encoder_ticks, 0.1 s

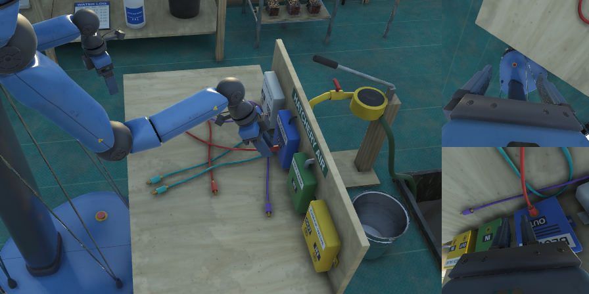R joints -18 19 85 -19 -78 37, 636 -106 893, 49 -17 -85, 33 94 0, 25. L joints 11 -46 146 0 -92 -169, 192 238 892, 13 3 -99, 37 -93 2, 94. Torso joints 711. Base. Camera 326 -930 1864, 14 65 -75, 99 -16 5
1840,2264,3011,1833,1157,2470,25,2175,1528,3704,2048,998,122,94,711,0,0,2048

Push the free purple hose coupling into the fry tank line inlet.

1843,2292,2959,1762,1105,2652,25,2175,1527,3705,2048,999,122,94,711,0,0,2048
